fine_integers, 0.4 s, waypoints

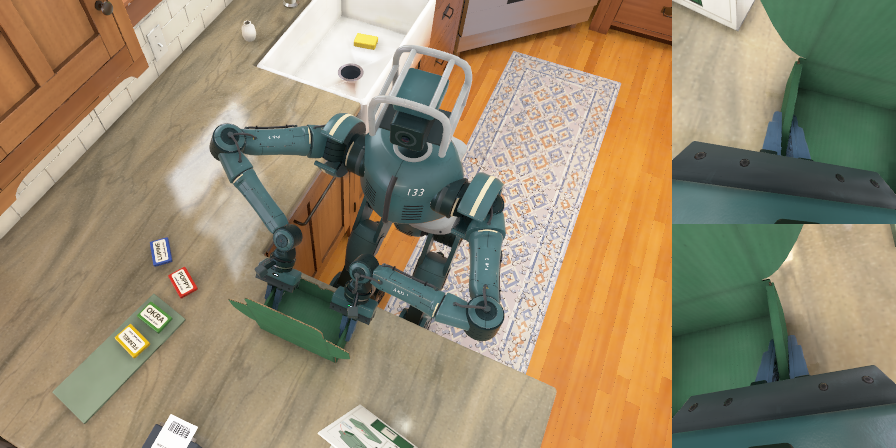R 504 -159 29, 63 7 -78, 11 -99 0, 12. L 474 62 43, 54 6 -84, 11 -99 0, 8. Base. Camera 916 343 1402, -45 -30 -84, -53 85 -2
50351,-15911,2924,-29225,-1651,-10360,1239,47419,6233,4309,-29776,-1623,-8752,813,0,0,0

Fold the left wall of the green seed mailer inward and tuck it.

50524,-15940,2224,-29144,-1676,-10514,1179,47905,6370,2729,-29469,-1603,-9816,807,0,-1,-1
